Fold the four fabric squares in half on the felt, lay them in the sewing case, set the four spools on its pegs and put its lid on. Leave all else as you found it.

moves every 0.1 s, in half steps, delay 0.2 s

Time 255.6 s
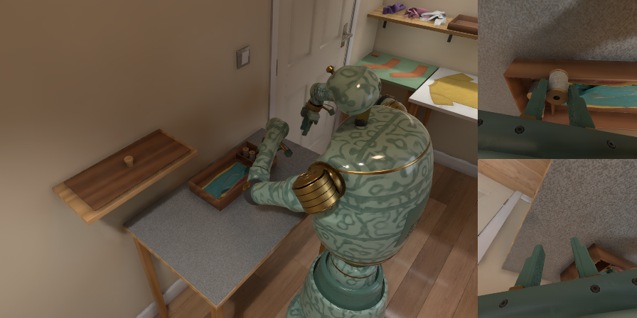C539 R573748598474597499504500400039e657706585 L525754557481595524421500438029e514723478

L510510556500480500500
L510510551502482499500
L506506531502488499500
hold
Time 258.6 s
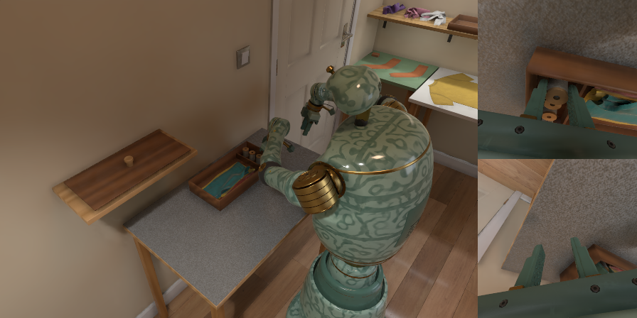C539 R573748598474597499505500400039e658706585 L526766573477595521433500426029e527716490

L502516499
L502514499
L502514499
L502514499
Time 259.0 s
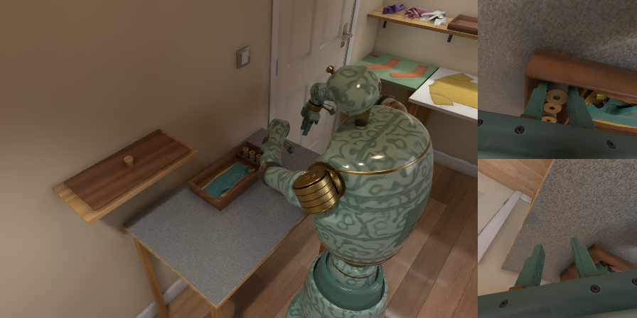C539 R573748598474597499505500400039e658706585 L526769573477595521433500426029e527717490

hold
L502502499
hold
hold
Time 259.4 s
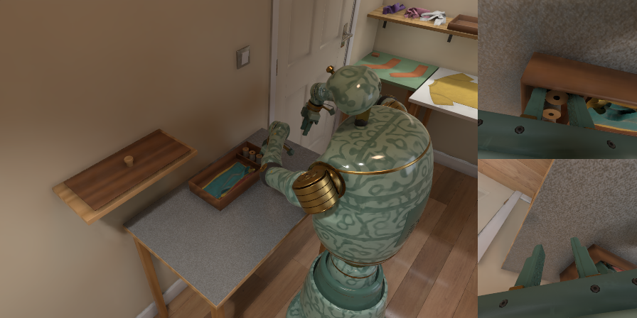C539 R573748598474597499505500400039e658706585 L526771573477595521433500426028e528717490

L502502499501500497510
L502500499501500497507
L500500500500500500500
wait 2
L501496497
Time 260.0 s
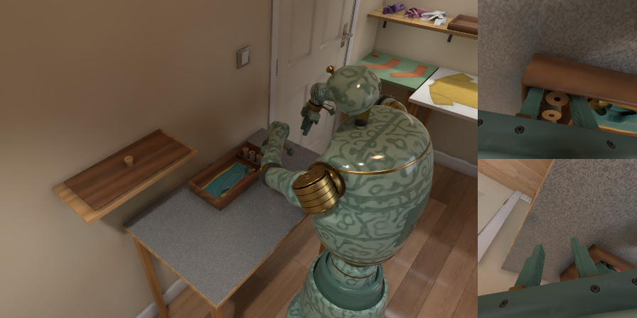C539 R573748598474597499505500400039e658706585 L526771573477595521433500426035e528717490

L499484498
L499466498
L500446500
L500430500
